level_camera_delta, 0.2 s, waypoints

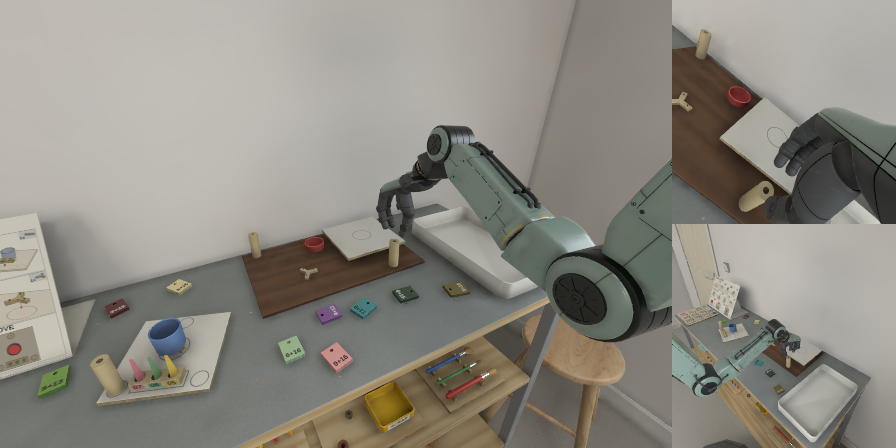R 136 373 686, 0 100 1, -48 -1 88, 37, tips 19 28 149, 30 84 150, 8 84 150, -13 48 79. Base. Camera 500, -2 46 89, 100 5 0

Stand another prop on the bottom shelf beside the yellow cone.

R500513500500500500499t500500500i500500500m500500500r500501499
